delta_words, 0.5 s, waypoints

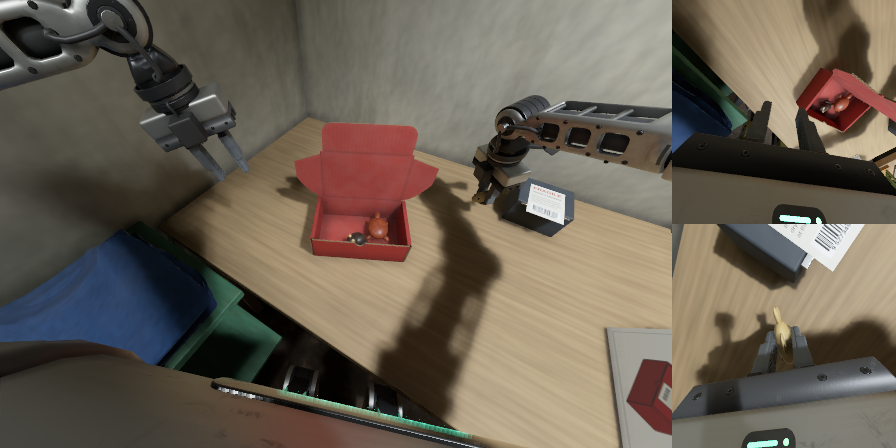R 379 403 407, 22 97 5, 20 0 -98, 21. L -188 255 326, 22 97 4, 94 -23 26, 35. Base. Head 10 52. Camera 476, 0 79 62, 100 0 0

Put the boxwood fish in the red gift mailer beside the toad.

R left 68 up 66 near 107 ccw 27 close 21 L right 0 B500500500
